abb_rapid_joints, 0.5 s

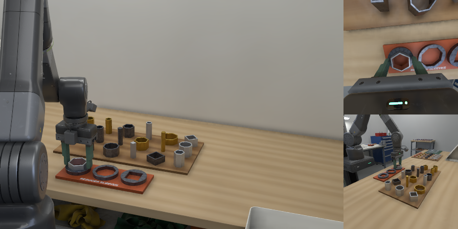R joints -20 45 100 0 35 21, 489 91 835, 0 0 -100, 0 -100 0, 62. Torso joints 461. Base. Camera -599 -496 1476, 90 25 -37, 28 -96 3
MoveAbsJ [-20.5,44.6,100.3,-0.1,34.9,20.7], vmax, fine, tool0;
g_MoveTo 62.2;
Set_torso [461.0];
Set_base [0.0,0.0,0.0];

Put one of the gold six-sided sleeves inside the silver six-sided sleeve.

MoveAbsJ [-16.8,41.3,94.6,-0.1,44.0,17.0], vmax, fine, tool0;
g_MoveTo 55.2;
Set_base [0.0,-0.1,0.0];
